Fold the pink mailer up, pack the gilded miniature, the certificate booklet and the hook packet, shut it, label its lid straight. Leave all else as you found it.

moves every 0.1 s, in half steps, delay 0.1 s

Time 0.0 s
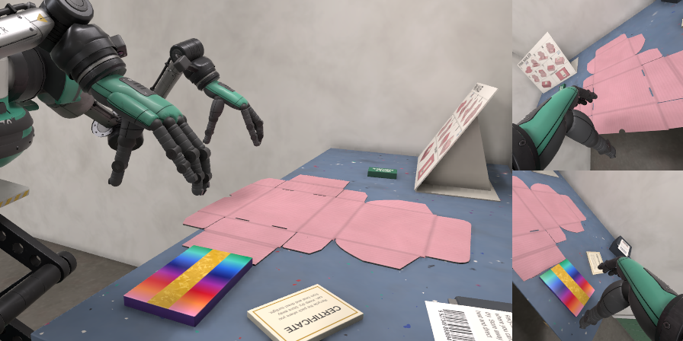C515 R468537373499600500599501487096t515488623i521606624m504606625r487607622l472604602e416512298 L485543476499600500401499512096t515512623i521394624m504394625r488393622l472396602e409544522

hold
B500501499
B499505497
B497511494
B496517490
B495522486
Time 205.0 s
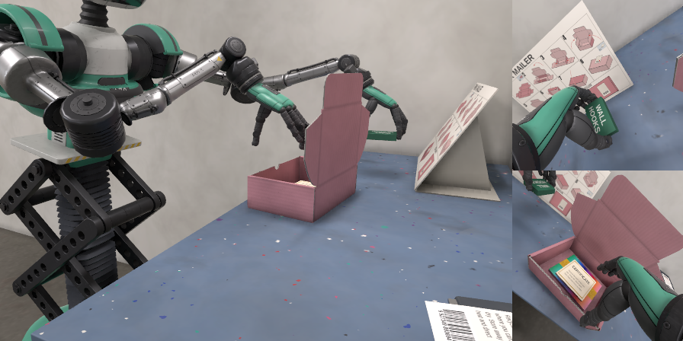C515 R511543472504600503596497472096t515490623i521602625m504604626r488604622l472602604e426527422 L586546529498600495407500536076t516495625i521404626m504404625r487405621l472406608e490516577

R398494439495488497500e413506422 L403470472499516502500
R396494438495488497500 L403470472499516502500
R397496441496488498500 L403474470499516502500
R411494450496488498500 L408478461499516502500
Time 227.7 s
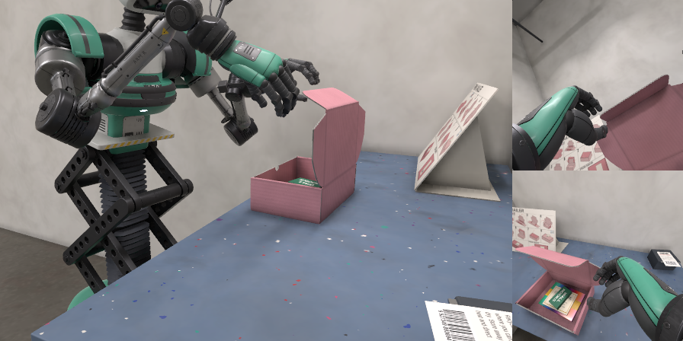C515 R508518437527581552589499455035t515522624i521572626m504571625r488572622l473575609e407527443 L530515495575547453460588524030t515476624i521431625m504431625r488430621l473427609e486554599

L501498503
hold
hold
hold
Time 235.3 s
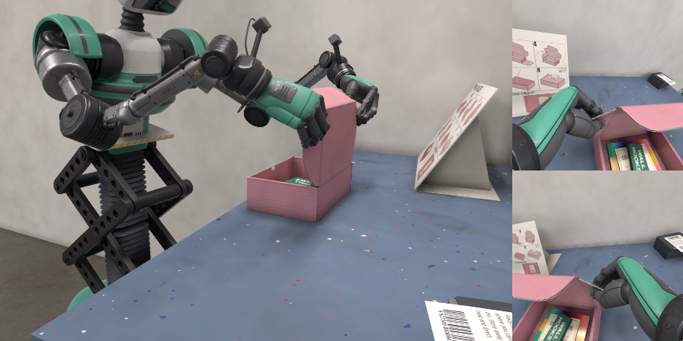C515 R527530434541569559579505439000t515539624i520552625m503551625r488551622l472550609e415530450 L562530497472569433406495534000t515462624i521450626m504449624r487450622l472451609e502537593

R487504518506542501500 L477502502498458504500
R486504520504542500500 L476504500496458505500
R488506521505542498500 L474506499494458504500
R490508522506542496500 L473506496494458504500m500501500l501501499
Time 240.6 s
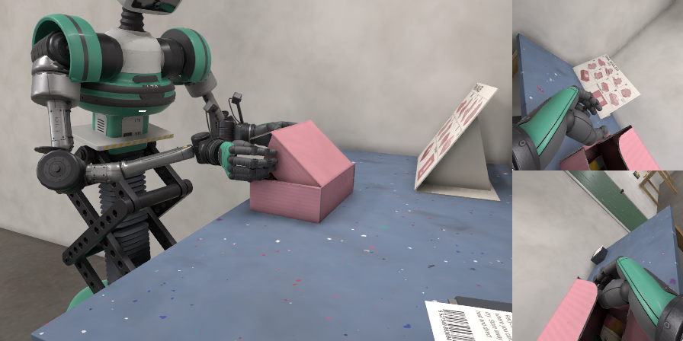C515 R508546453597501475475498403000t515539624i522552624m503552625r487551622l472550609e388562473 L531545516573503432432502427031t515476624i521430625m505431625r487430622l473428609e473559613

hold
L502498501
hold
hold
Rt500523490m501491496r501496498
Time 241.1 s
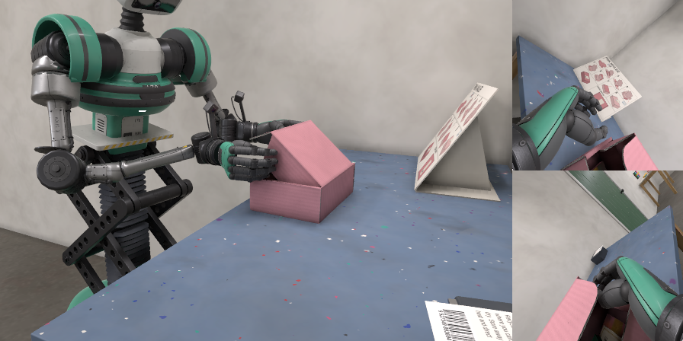C515 R508546453597501475475498403000t515539624i522552624m503552625r487550622l472550609e388562473 L533544520573503432432502427031t515476624i521430625m505431625r487430622l473428609e473558616

hold
L502502501
hold
R503506499
L502500501
hold
Lt500504500i500497500m499496500r500496500l500496500
L506496501505504503500t500509500i500491500m499491500r500491500l500490500
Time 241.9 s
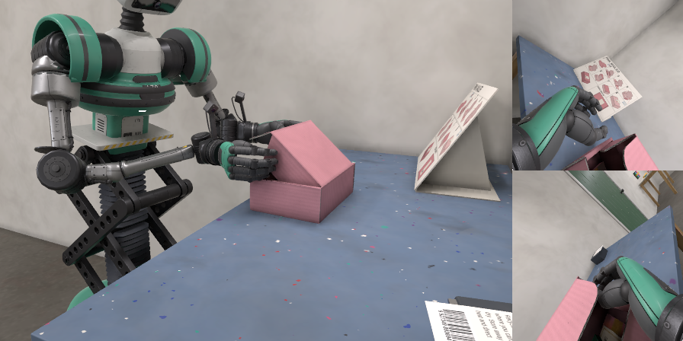C515 R508546453597501475475498403000t515539624i522552624m503552625r487550621l472550609e388562473 L533544520573503432432502427031t515476624i521430625m505430625r487430622l473428609e473558616

L513490500510510507500t500514500i500486500m500486500r500487500l500489500
L523484498519520511500t500517500i500483500m500483500r501485500l500486499e533470529
L530478497526526515500t500518500i500482500m500482500r500482500l500486498e546456539
L537472495531530519500t500519500i500482500m500482500r500481500l500485496e550446539
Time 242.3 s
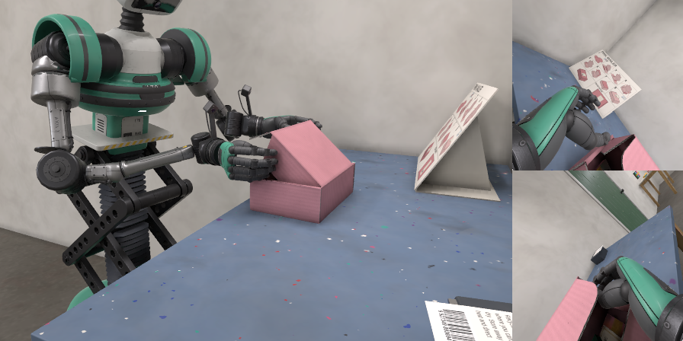C515 R508546453597501475475498403000t515539624i522552624m503552625r487550622l472550609e388562473 L535543520567511427426504433057t515489624i521417625m504417625r487417622l472416609e477555619

L538470494533534520500t500518499i500486500m500482500r500482500l500487495e552438535
L538472494533534520500m500488500r500488499l500490495e554432532
L539472492535534521500i500495499
L539472492535534521500
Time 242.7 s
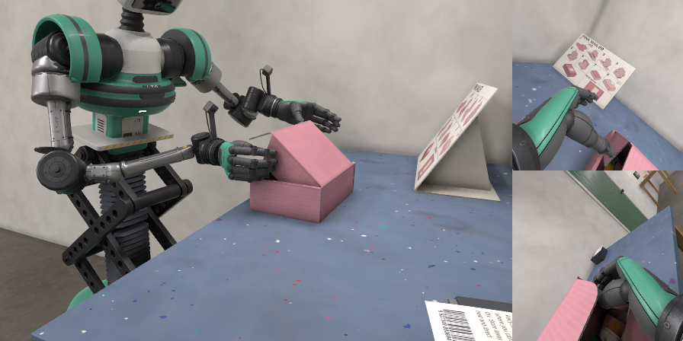C515 R508547453597501475475498403000t515539624i522552624m503552625r487550622l472550609e388562473 L544537518543540419411506456096t515511623i521397625m504394625r487394622l472398604e488542626

L537472491533534520500
L534474485534534516500
Rm502490495 L526476477533536513500
L516480470533538509500
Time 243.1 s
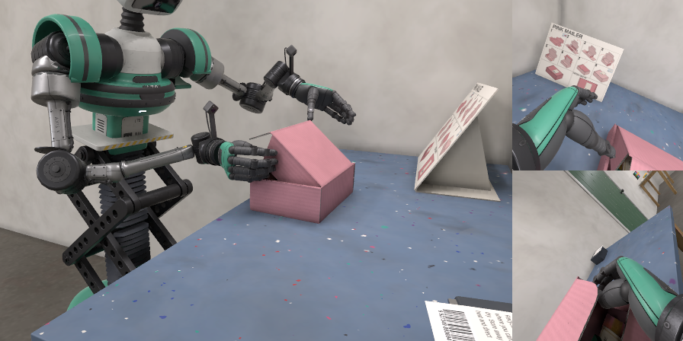C515 R508547453597501475475498403000t515539624i522552624m503552625r487550621l472550609e388562473 L550533515516564425402502481096t515512623i522394624m504394625r487393621l472396602e497530627

L508482464531540504500
L505482460532540502500
Rm500491496 L503484460532540502500
L502484459532540502500
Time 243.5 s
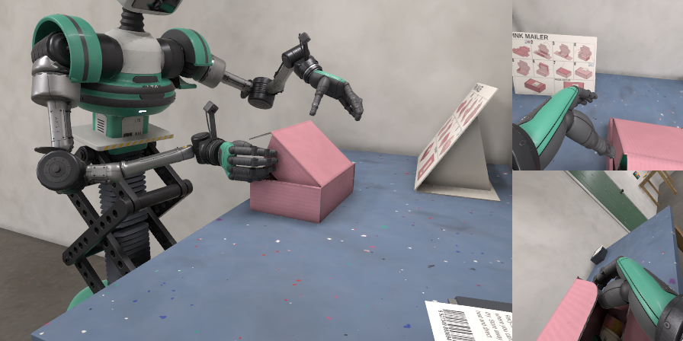C515 R508547453597501475475498403000t515539624i522552624m505552625r487550622l472550609e388562473 L551530509496578438400500506096t515512623i522394624m504394625r487393621l472396602e505524617

L502484457530540501500
L502482457530540501500
L502484457531540499500
L500490458530540497500
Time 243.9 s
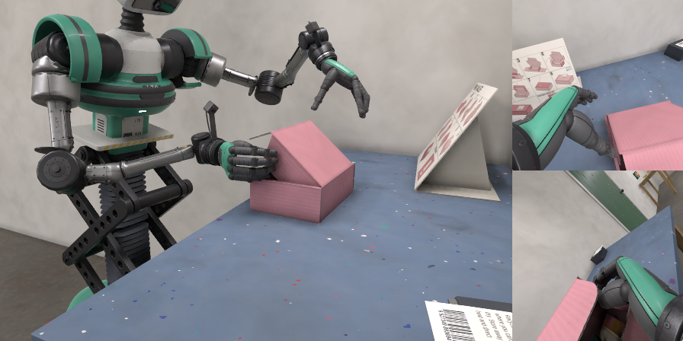C515 R508547453597501475475498403000t515539624i522552624m505552626r487550622l472550609e388562473 L551526500478591464408492538096t515512623i522394624m504394625r487393621l472396602e511519601

L499498460528540493500
L497506463526542488500
L495512464523542484500
L495516464521542483500
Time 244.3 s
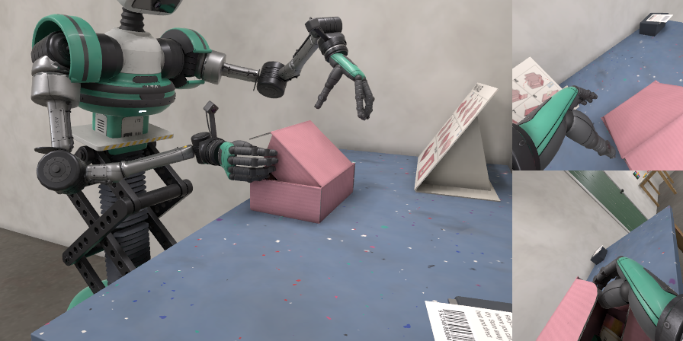C515 R508547453597501475475498403000t515539624i522552624m505552626r487550622l472550609e388562473 L550526493476597491423487562096t515512623i522394624m504394625r487393621l472396602e513512585

L495518464521542483500
L494518466522542482500
L492520465522542482500
L492520465522542482500
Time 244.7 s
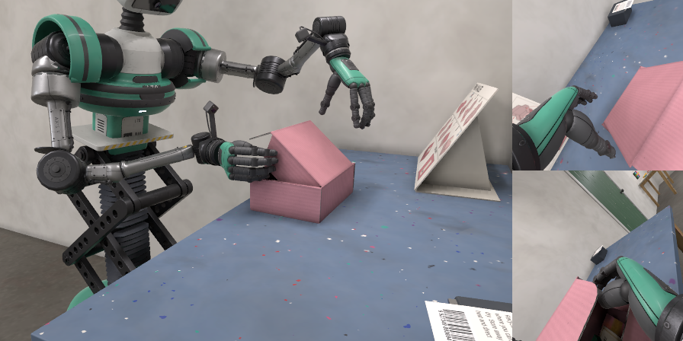C515 R508547453597501475475498403000t515539624i522552624m505552626r487550622l472550609e388562473 L550530487487599510441484579096t515512623i522394624m504394625r487393621l472396602e512508575

Ri498489496m499491495 L492518465521542483500
L491518467521542483500
L491520467522544482500
L493522468522544482500
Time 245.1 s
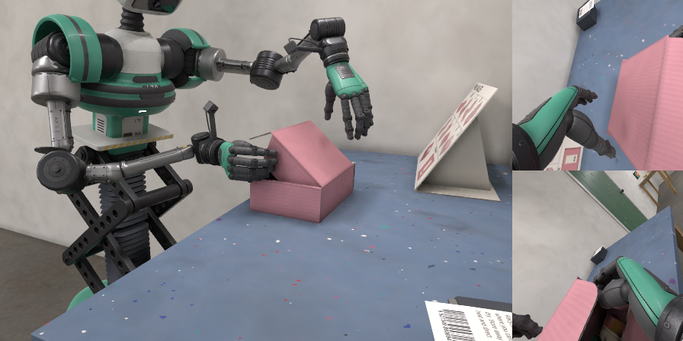C515 R508547453597501475475498403000t515539624i521552625m503552626r487550622l472550609e388562473 L548534480508595529469475592096t515512623i522394624m504394625r487393621l472396602e509504564

Ri499490495m502490494 L493520468521542483500
L493522472520536485500
L493526477517530488500
L496532485511520492500
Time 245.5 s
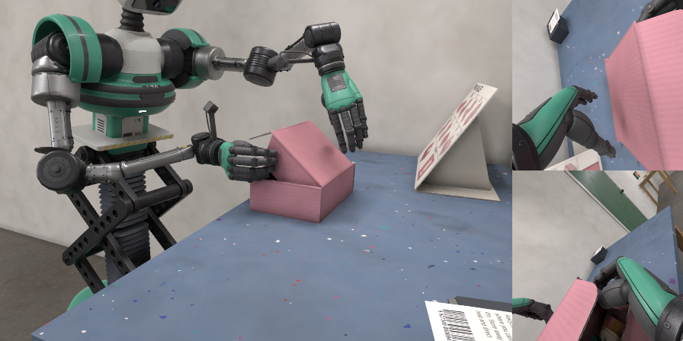C515 R508547453597501475475498403000t515539624i521552624m505552625r487550621l472550609e388562473 L548538474526589538490464593096t515512623i522394624m504394625r487393621l472396602e503501554

Rm499491495 L499536493504512495500
L501540498
L500540500e501514507
L500540500e502512505
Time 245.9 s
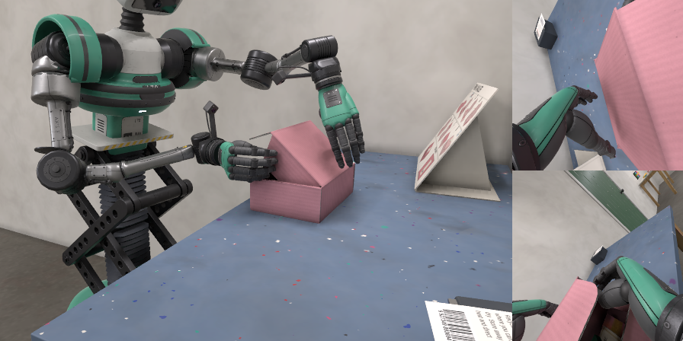C515 R508547453597501475475498403000t515539624i521552624m504552625r487550621l472550609e388562473 L547547472534586539498459591096t515512623i522394624m504394625r487393621l472396602e502504551

L500536500
L500528500
L500516500
L502510501
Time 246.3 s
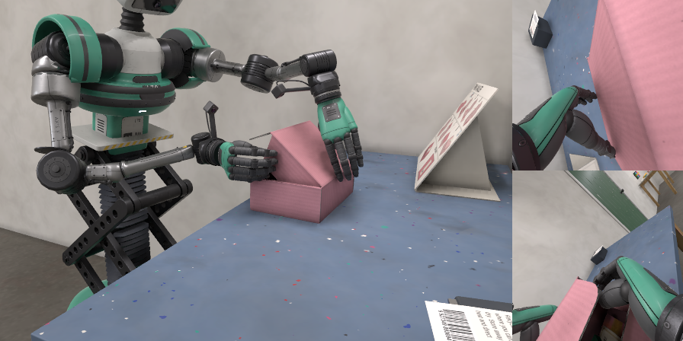C515 R508547453597501475475498403000t515539624i521552624m504552625r487550621l472550609e388562473 L547553472534586539498459591096t515512623i521394624m504394625r487393621l472396602e502506552

L502504501
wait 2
Rt500512496i499495498m501495498r500498499 Lt501500500
Rt500499500i500499500m500499500r500499500
Ri500501500m500501500r500501500l500501500
Rt500499500i500502500m500502500r500502500l500502500
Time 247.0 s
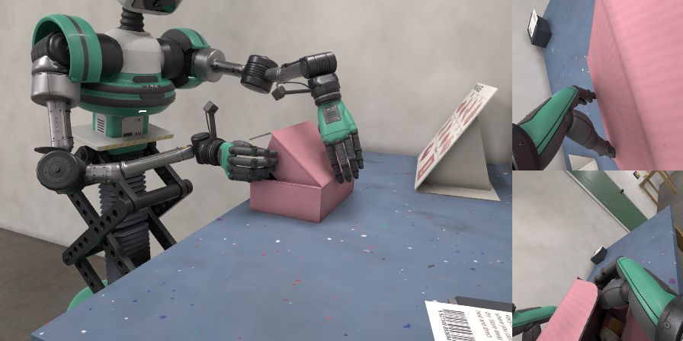C515 R508547453597501475475498403000t515537624i521552624m504552626r487551622l472550609e388562473 L547554472533586539498459591096t515512623i521394624m504394625r487393621l472396602e502507552

Rt500499500i500502500m500503500r500503500l500503500
Rt500498500i500503500m500503500r500503500l500504500
Rt500492500i500510500m500511500r500511500l500513500 Lt501499500
Rt500488500i500518500m500515499r500515500l500518500
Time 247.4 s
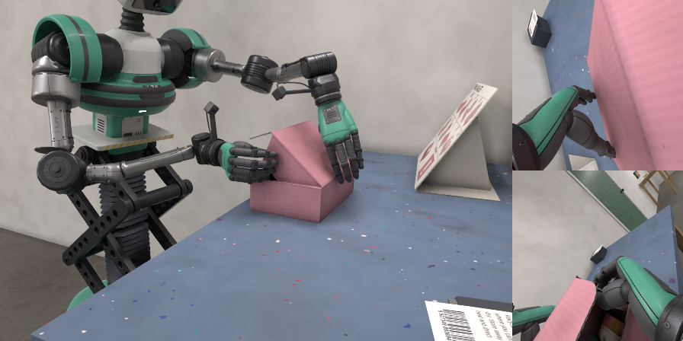C515 R508547453597502475475498403005t515535624i521556624m504556626r487554622l473553609e388562473 L547554472533586539498459591096t515513623i521394624m504394625r487393621l472396602e502507552

Ri500514501m500514499r501511499l500515500
Ri500506501m500507500r500509500l500509500
Rr500504500l500504500
Rm500499500 Lt502499500
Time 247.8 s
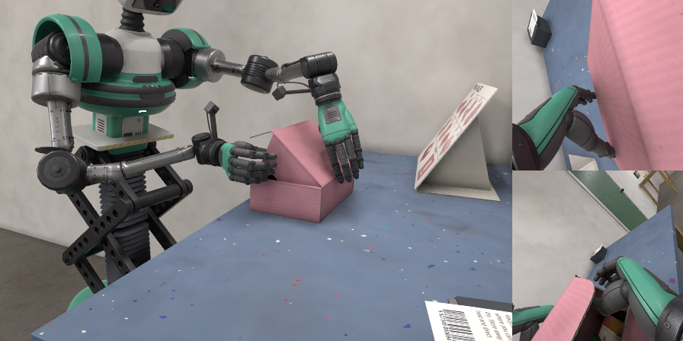C515 R508547453597502475475498403031t515524624i521570625m504570625r488568621l473570609e388562473 L547554472533586539498459591096t515512622i521394624m504394625r487393621l472396602e502507552

Rm500499500 Lt502498500
R497498501 Lt502497500
R492498503
R484498506 Lt502497501
R473496510 Lt503498501
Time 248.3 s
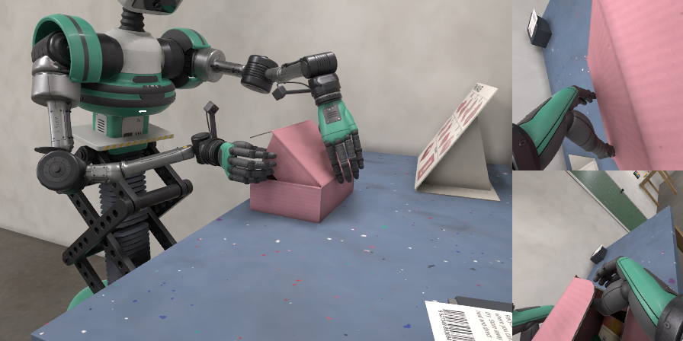C515 R508547453597502475475498403031t515524624i521569625m504570625r487570622l473572609e387562473 L547554472533586539498459591096t515511622i521394624m504394625r487393621l472396602e502507552

R465494513
R460494506e465498490
R457492489e460492481
R458492472e458488476
